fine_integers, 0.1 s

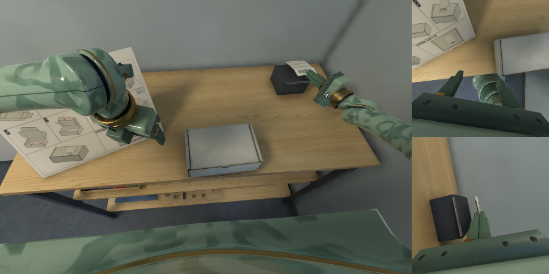R 622 -433 955, 93 36 -5, 5 1 100, 0. L 356 123 1032, 18 -6 -98, -33 -94 0, 75. Base. Camera 117 -6 1407, 51 -4 -86, -8 -100 0
62184,-43310,95475,10500,15133,14461,14,35600,12253,103168,30534,-5151,2915,7478,0,0,0

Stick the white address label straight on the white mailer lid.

61438,-42441,95591,10481,15126,14478,0,35986,11158,103047,30534,-5155,2919,7478,1,-2,0
